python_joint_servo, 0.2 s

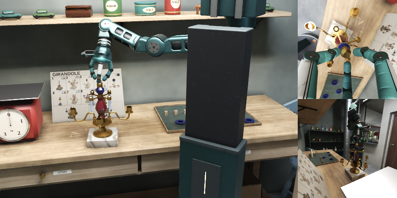R joints -98 75 37 38 -114 75, -69 601 332, -2 22 -97, 82 56 12, 32, tips 0 -25 151, 20 12 151, -21 12 152. Torso joints 775. Base. Camera -1200 -398 761, 79 51 -34, 53 -85 -1
arm.servo_j([-1.718, 1.314, 0.651, 0.664, -1.995, 1.315])
arm.gripper.move(0.032)
arm.move_thumb(0.000, -0.025, 0.151)
arm.move_index(0.020, 0.012, 0.151)
arm.move_middle(-0.021, 0.012, 0.152)
torso.move(0.775)
base.move(0.000, 0.000, 0.000)

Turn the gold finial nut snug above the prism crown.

arm.servo_j([-1.753, 1.299, 0.768, 0.678, -1.995, 1.530])
arm.gripper.move(0.035)
arm.move_thumb(0.000, -0.026, 0.152)
arm.move_index(0.023, 0.013, 0.153)
arm.move_middle(-0.023, 0.013, 0.152)
